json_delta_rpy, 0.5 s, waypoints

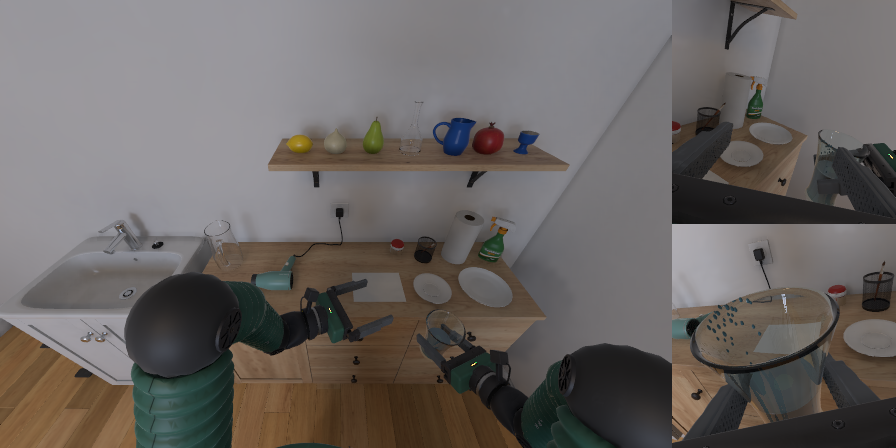R 501 -149 172, 74 56 -38, 61 -79 0, 72. L 485 26 285, 64 -75 -13, -76 -65 2, 110. Base. Head 16 38. Camera 117 23 819, 76 22 -62, 28 -96 0

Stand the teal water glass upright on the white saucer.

{"right": {"position": {"x": 195.2, "y": -24.5, "z": -24.7}, "rotation": {"roll": -0.1, "pitch": 0.0, "yaw": -10.5}, "grip": 0.60}, "left": {"position": {"x": -0.4, "y": 0.9, "z": 0.3}}, "base": {"forward": 0.0, "left": 0.2, "turn_left": 0.0}, "head": {"pan": -0.1, "tilt": 0.0}}
